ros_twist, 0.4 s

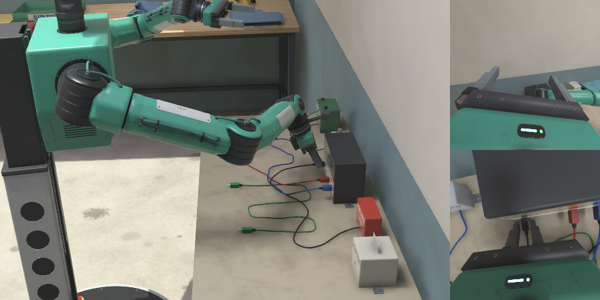R 749 6 48, 43 -7 -90, -16 -99 0, 23. L 563 195 480, 88 -47 -7, -47 -87 -12, 110. Camera 198 -1704 993, 13 88 -45, 99 -17 -4

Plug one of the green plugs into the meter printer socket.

right_twist: {linear: {x: -0.002, y: -0.001, z: 0.001}, angular: {x: 0.00, y: 0.00, z: 0.00}}
right_gripper: {position: 0.030}
left_twist: {linear: {x: -0.001, y: 0.000, z: 0.000}, angular: {x: 0.00, y: 0.00, z: 0.00}}
left_gripper: {position: 0.110}
